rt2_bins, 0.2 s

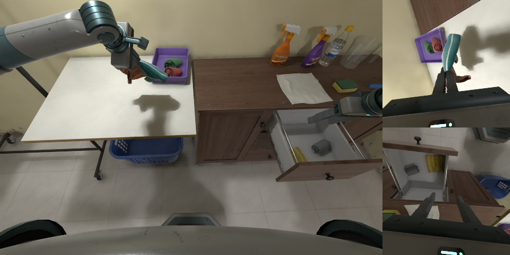R 496 -486 939, 36 7 -93, -1 100 7, 70. L 699 204 1036, 56 -4 -83, -82 6 -56, 5. Base. Head 0 56. Camera 126 -2 1445, 56 0 -83, 0 -100 0

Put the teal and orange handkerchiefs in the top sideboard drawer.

0 128 128 128 128 128 128 116 129 126 129 128 127 128 255 128 128 128 128 128
